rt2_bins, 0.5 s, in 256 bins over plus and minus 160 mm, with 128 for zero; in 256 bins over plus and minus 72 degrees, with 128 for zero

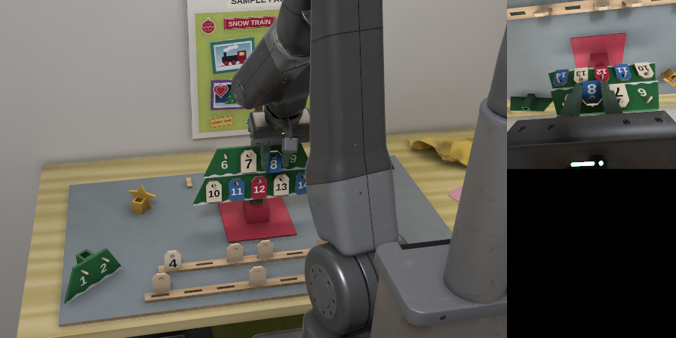R 501 14 187, 33 0 -94, 0 100 0, 30. Base. Camera -545 274 838, 83 -17 -53, -19 -98 1

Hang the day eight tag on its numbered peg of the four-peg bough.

0 146 128 123 127 128 128 152 128 128 128
